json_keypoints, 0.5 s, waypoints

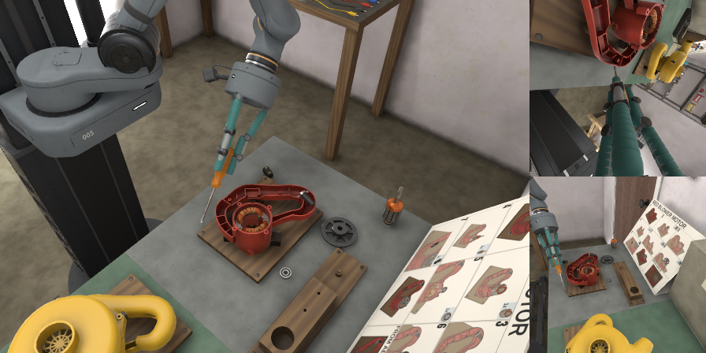R 409 112 103, 13 -70 -70, 91 -18 36, 18. Camera 825 -267 670, -43 53 -73, 77 64 2
{"arm": {"points": [393.2, 196.1, 186.7, 392.2, 115.0, 96.2, 426.6, 108.1, 109.9]}}

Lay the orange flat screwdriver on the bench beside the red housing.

{"arm": {"points": [392.6, 194.6, 179.5, 392.9, 114.4, 88.5, 424.9, 108.0, 101.0]}}
